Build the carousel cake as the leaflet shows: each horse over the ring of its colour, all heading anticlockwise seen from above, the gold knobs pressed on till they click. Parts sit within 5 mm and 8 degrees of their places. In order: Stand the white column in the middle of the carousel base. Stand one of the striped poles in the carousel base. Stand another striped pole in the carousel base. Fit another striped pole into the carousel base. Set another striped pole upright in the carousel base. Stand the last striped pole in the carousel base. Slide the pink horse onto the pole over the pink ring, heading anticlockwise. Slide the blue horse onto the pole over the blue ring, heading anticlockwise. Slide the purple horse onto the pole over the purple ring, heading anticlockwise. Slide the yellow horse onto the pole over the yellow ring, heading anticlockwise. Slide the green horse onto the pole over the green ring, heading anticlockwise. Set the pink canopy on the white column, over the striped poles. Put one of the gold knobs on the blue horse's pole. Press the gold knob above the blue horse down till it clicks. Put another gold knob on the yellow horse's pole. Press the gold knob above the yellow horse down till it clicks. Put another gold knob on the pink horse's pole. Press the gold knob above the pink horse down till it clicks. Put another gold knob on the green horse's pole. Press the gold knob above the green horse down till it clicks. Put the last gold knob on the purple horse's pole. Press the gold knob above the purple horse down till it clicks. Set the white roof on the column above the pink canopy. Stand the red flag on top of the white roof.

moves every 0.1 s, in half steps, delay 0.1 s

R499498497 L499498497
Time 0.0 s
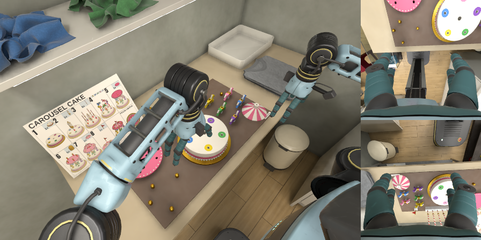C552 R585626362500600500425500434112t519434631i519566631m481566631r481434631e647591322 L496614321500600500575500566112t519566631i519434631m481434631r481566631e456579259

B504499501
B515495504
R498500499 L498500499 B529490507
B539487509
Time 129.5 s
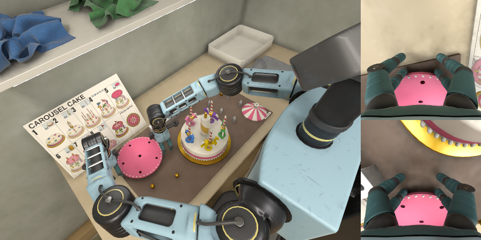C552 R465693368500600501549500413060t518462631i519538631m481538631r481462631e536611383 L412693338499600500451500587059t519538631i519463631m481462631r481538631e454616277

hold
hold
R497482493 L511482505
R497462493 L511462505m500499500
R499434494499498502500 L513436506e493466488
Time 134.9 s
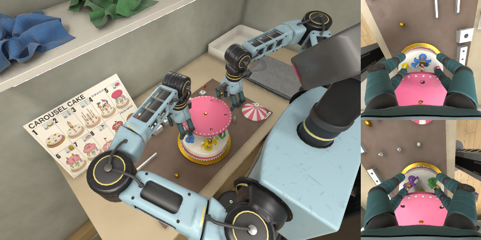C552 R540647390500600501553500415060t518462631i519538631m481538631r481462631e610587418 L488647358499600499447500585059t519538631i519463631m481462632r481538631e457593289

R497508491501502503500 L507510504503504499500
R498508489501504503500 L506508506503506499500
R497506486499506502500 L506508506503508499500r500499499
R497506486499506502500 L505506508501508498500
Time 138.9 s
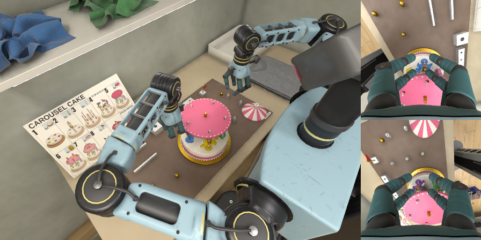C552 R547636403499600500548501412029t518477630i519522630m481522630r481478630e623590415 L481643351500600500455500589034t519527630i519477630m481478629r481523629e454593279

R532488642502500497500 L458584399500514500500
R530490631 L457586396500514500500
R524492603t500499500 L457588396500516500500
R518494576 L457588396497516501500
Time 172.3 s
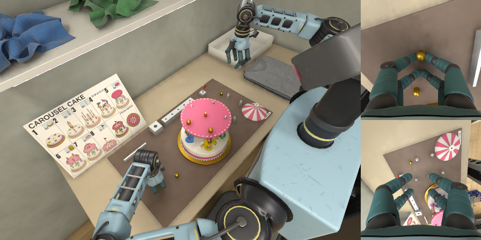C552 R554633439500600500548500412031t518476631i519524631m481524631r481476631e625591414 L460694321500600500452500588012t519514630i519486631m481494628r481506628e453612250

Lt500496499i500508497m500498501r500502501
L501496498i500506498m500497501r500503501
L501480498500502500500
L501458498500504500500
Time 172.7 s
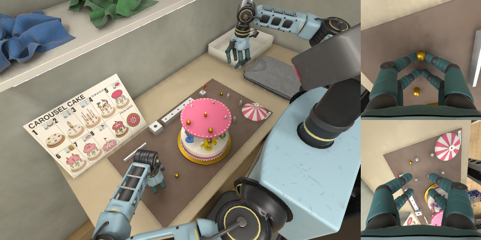C552 R554633439500600500548500412031t518476631i519524631m481524631r481476631e625591414 L460694321500600500452500588013t519514631i519485631m481492629r481508629e453612250

L503426502500512500500
L507398507500522500500
L514380516500534500500i500509497m500501500r500499500
L521372526500540500500t500494498i500510496m500503499r500498499e494456517
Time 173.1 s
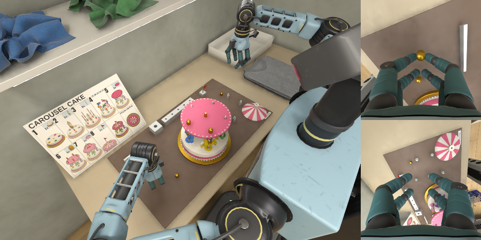C552 R554633439500600500548500412031t518476631i519524631m481524631r481476631e625591414 L461680322500600500460500591013t519514631i519485631m481491629r481509629e453608248

L530376538498546499500t500493498i500511496m500504499r500496499e491454537
L538380551498550499500t500492497i500512495m500504498r500496498e491452554
L550392563498554499500i500514495m500505498r500495498
L558402573500556500500t500491497i500514494r500495498
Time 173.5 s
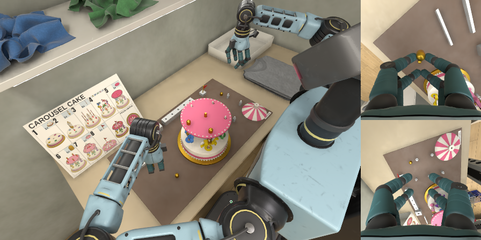C552 R554633439500600500548500412031t518476631i519524631m481524631r481476631e625591414 L466659329500600500487500599012t519514631i519485631m481493628r481507628e452600253

L566414583500558500500
L570428591501558498500
L574442595501558498500
L576450599501556498500
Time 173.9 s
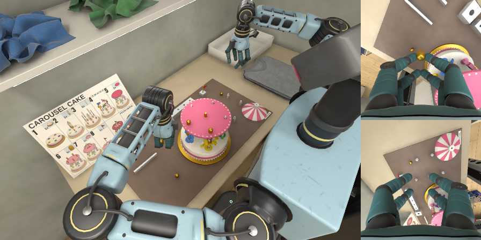C552 R554633439500600500548500412031t518476631i519524631m481524631r481476631e625591414 L477644344500600499522501598012t519514631i519486631m481493628r481506628e452594270

L578456600501554498500
L580460601503552499500
L580462601503550499500
L579468599502544501500
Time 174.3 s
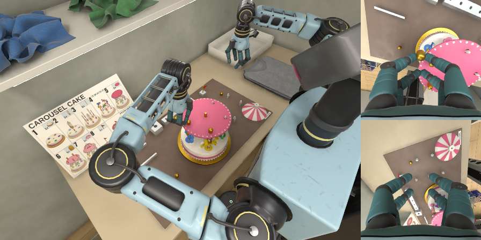C552 R554633440500600500548500412031t518476631i519524631m481524631r481476631e625592414 L491636363500600499552501585012t519514631i519486631m481493628r481506628e458590291

L573484593503538499500
L566502583503530499500
L546522558503518499500
L526534533504510500500
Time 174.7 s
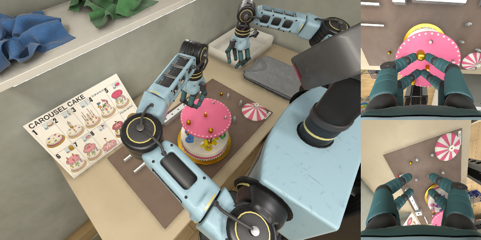C552 R555633440500600500548500412031t518476631i519524631m481524631r481476631e625591414 L504634379500600498570501571012t519514631i519486631m481493628r481506628e471588309

L509532513
L501522503
Lt500494498i500510497m500501500r500499500
L499504497t500496499i500506498m500497501r500503501
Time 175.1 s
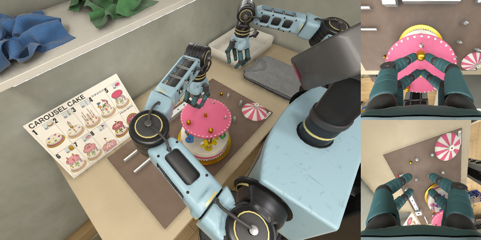C552 R554633439500600500548500412031t518476631i519524631m481524631r481476631e625591414 L506639383500600500572500569012t519514631i519486631m481493628r481506628e474590313

hold
hold
hold
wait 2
L500498496
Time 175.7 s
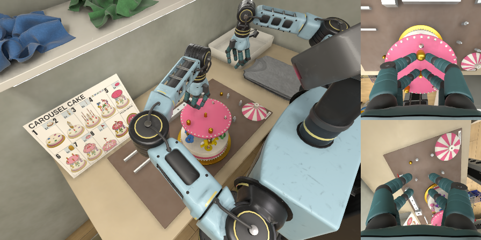C552 R554633440500600500548500412031t518476631i519524631m481524631r481476631e625591414 L506639383500600500572500569013t519515631i519485631m481491629r481509629e474591313

L499498494
hold
hold
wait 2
L497502501499500497500
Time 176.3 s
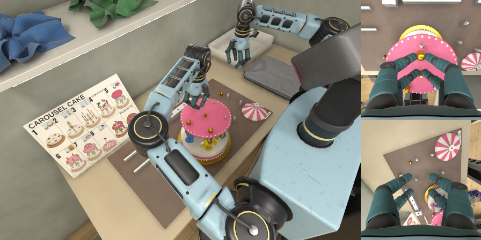C552 R554633440500600500548500412031t518476631i519524631m481524631r481476631e625591414 L505639382500600500572500569013t519515631i519485631m481491629r481509629e474591312

L492508505500500493500
L490514505501500491500
L490518505501500491500
L493518503
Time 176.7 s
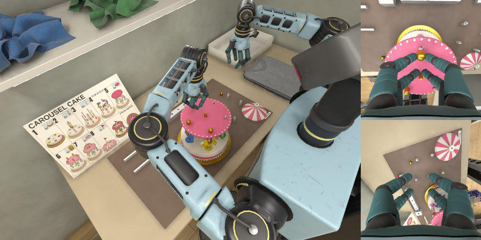C552 R555633440500600500548500412031t518476631i519524631m481524631r481476631e625591414 L504641384504600500572497569013t519515631i519485631m481491629r481509629e473592312

L498516499
L502516497
L502514497
hold
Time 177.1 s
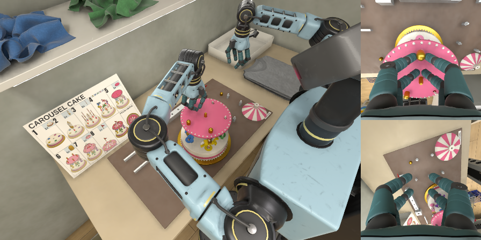C552 R555633440500600500548500412031t518476631i519524631m481524631r481476631e625591414 L504644384506600500572496569013t519515631i519485631m481491629r481509629e473594312

L499504497
hold
hold
hold
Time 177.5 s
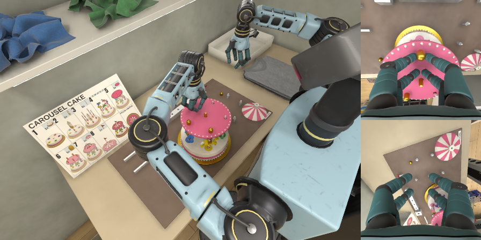C552 R554633440500600500548500412031t518476631i519524631m481524631r481476631e625591414 L504645384506600500572496569013t519515631i519485631m481491629r481509629e473595312

L500498496t500498499i500503499
L500494496t500501500i500501500
L500486496t500502500i500498500m500498500r500502500
L499480497t500504500i500496500m500495500r500505500
L499478497500500504500t500505500i500494500m500493501r500507501
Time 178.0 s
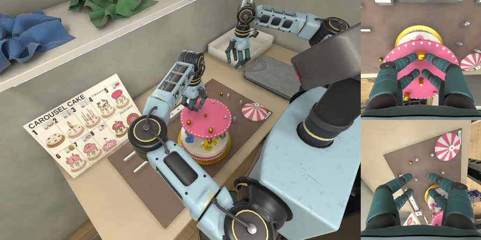C552 R554633440500600500548500412031t518476631i519524631m481524631r481476631e625591414 L504644384505600500572496569016t519516631i519484631m481490629r481510629e473594312

L499480497500500507500i500496500m500493502r500508502
L499484497499500509500t500502500i500498500m500494502
L499490497500500507500r500505501
L499494497m500497501
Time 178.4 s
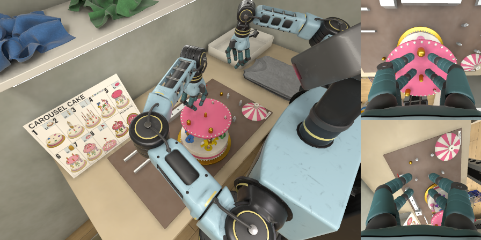C552 R555633440500600500548500412031t518476631i519524631m481524631r481476631e625591414 L503641384502600500572499569025t519521631i519480631m481483631r481517631e474592313

Lm500498500
hold
hold
L501498498t500494500i500506500m500505500r500496500
L502496501m500505500
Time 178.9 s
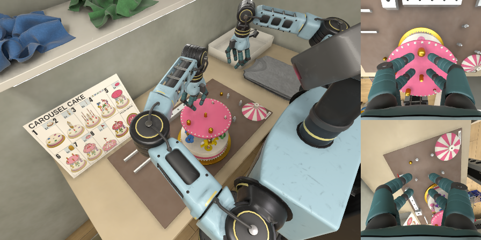C552 R554633440500600500548500412031t518476631i519524631m481524631r481476631e625591414 L503640384500600500572500569024t519521631i519480631m481480631r481520631e474591313

L502498501t500494499r500496500
L501500498t500494499i500506499m500505500r500496500
Lt500494500i500506500m500505500r500496500
Lr500496500
